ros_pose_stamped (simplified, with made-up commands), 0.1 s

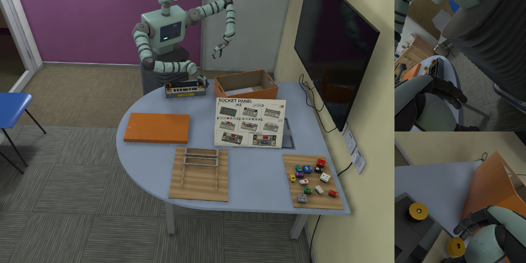R 499 13 59, 1 -2 -100, 53 85 -1, 37, tips 12 14 105, 20 64 106, 5 64 105. L 320 299 131, 0 0 -100, 17 99 0, 37, tips 13 -14 104, 20 -64 106, 5 -64 105. Base. Camera 2024 -1199 1419, -58 45 -68, 60 80 2
right_pose: {position: {x: 0.4988, y: 0.0130, z: 0.0594}, orientation: {x: 0.276, y: 0.961, z: -0.008, w: 0.005}}
right_gripper: {position: 0.0374}
right_thumb: {thumb_x: 0.0124, thumb_y: 0.0143, thumb_z: 0.1047}
right_index: {index_x: 0.0198, index_y: 0.0645, index_z: 0.1055}
right_middle: {middle_x: 0.0054, middle_y: 0.0640, middle_z: 0.1054}
left_pose: {position: {x: 0.3199, y: 0.2985, z: 0.1309}, orientation: {x: -0.086, y: -0.996, z: 0.002, w: 0.002}}
left_gripper: {position: 0.0374}
left_thumb: {thumb_x: 0.0131, thumb_y: -0.0143, thumb_z: 0.1043}
left_index: {index_x: 0.0201, index_y: -0.0641, index_z: 0.1056}
left_middle: {middle_x: 0.0054, middle_y: -0.0644, middle_z: 0.1054}
base: {forward: 0.0000, left: 0.0000, turn_left: 0.000}

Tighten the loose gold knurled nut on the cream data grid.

right_pose: {position: {x: 0.5007, y: 0.0134, z: 0.0608}, orientation: {x: 0.066, y: 0.998, z: -0.006, w: 0.002}}
right_gripper: {position: 0.0376}
right_thumb: {thumb_x: 0.0125, thumb_y: 0.0143, thumb_z: 0.1047}
right_index: {index_x: 0.0200, index_y: 0.0648, index_z: 0.1052}
right_middle: {middle_x: 0.0052, middle_y: 0.0647, middle_z: 0.1054}
left_pose: {position: {x: 0.3198, y: 0.2987, z: 0.1309}, orientation: {x: -0.086, y: -0.996, z: 0.002, w: 0.002}}
left_gripper: {position: 0.0377}
left_thumb: {thumb_x: 0.0135, thumb_y: -0.0140, thumb_z: 0.1041}
left_index: {index_x: 0.0201, index_y: -0.0641, index_z: 0.1057}
left_middle: {middle_x: 0.0057, middle_y: -0.0640, middle_z: 0.1054}
base: {forward: -0.0001, left: -0.0001, turn_left: 0.000}
